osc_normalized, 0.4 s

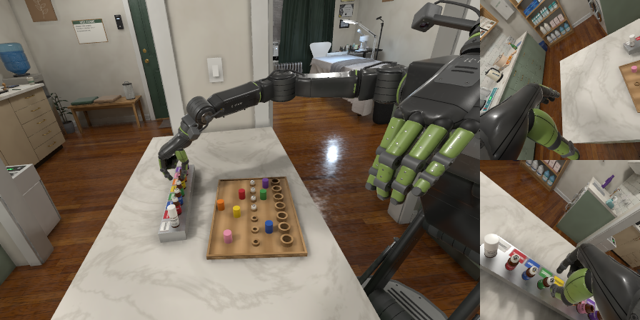R 680 -407 109, 0 0 -100, 95 -31 0, 12, tips 15 28 124, 15 66 126, 6 44 71, -10 41 64, -22 39 57. L 447 128 336, 0 0 -100, -100 0 0, 96, tips 15 12 123, 21 -106 124, 4 -106 125, -13 -107 122, -28 -104 102. Base. Camera 746 290 511, -33 -81 -48, -91 41 -6

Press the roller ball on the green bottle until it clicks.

[0.109, -0.010, -0.004, 0.043, 0.118, -0.001, 0.74, 0.000, 0.000, 0.000, 0.000, 0.000, 0.000, 0.001, -0.003, 0.015, 0.000, -0.006, 0.008, -0.001, 0.000, 0.006, 0.007, 0.005, -0.003, 0.000, 0.000, 0.000, -1.00, 0.000, 0.000, 0.000, 0.000, 0.000, 0.000, 0.000, 0.000, 0.000, 0.000, 0.000, 0.000, 0.000, 0.000, 0.000, 0.000, 0.000, 0.000]
